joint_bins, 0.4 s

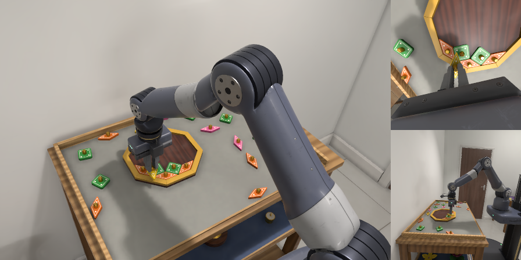R joints -15 53 70 0 58 12, 581 136 73, 0 0 -100, 5 -100 0, 12. Torso joints 502. Base. Camera -41 414 831, 61 -41 -67, -53 -85 4

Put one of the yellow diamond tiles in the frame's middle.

149 141 110 129 133 132 18 128 128 128 128
